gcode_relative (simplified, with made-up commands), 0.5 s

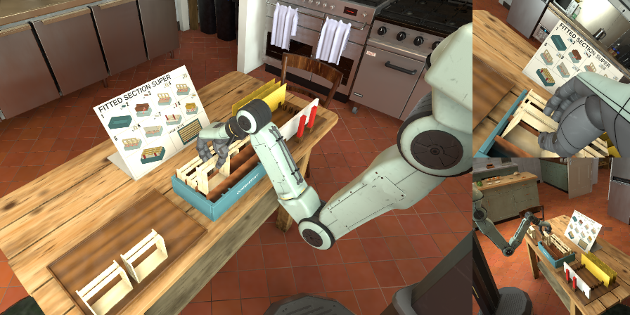R 504 278 197, 4 2 -100, 86 51 4, 28, tips 20 31 149, 31 78 150, 9 79 150, -13 50 69. Base. Camera -170 447 871, 68 -25 -69, -32 -95 2

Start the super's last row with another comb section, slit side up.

G91 G1 X-0.8 Y2.5 Z-46.6 A-0.2 B0.2 C0.0 S13.1
